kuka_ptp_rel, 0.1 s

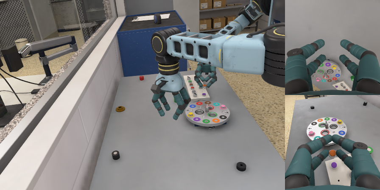R joints -36 66 -2 125 125 -36 1, 337 -152 89, 28 88 -39, 95 -31 -1, 0, tips 19 -8 130, 19 6 130, -19 15 131, -19 -15 131. L joints 86 38 -90 92 -94 88 21, 506 153 145, 0 1 -100, 84 -54 0, 30, tips 18 23 131, 19 -23 131, -19 -22 131, -19 23 131. Torso joints 657. Base. Camera 540 767 531, 7 -88 -46, -99 -2 -11

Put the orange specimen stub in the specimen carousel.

R: PTP_REL {A1 7.94, A2 -2.19, A3 -6.91, A4 0.01, A5 -5.17, A6 -1.22, A7 5.02}
L: PTP_REL {A1 0.01, A2 0.04, A3 0.01, A4 0.08, A5 0.00, A6 0.01, A7 0.04}
L: GRIP(29.6)
